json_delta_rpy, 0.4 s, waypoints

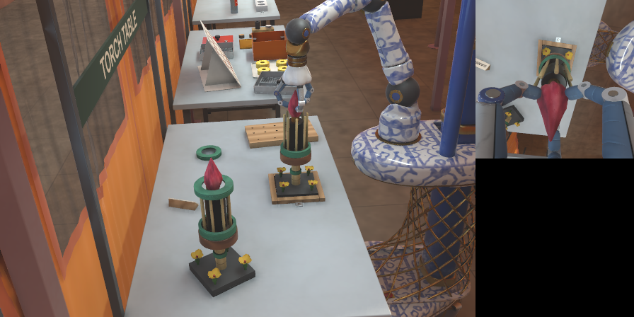R 440 129 309, 2 -2 -100, -93 38 -2, 38, tips 0 -30 132, 23 12 132, -21 11 132. Base. Camera 618 1648 985, 1 -87 -49, -100 2 -6

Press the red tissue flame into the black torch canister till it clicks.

{"arm": {"position": {"x": 1.1, "y": -0.3, "z": -11.5}, "rotation": {"roll": 0.0, "pitch": 0.3, "yaw": 0.1}, "grip": 0.16, "thumb": {"thumb_x": 0.0, "thumb_y": 8.2, "thumb_z": -2.7}, "index": {"index_x": -14.3, "index_y": -6.9, "index_z": -7.7}, "middle": {"middle_x": 13.0, "middle_y": -7.0, "middle_z": -7.6}}, "base": {"forward": 0.0, "left": 0.1, "turn_left": 0.0}}
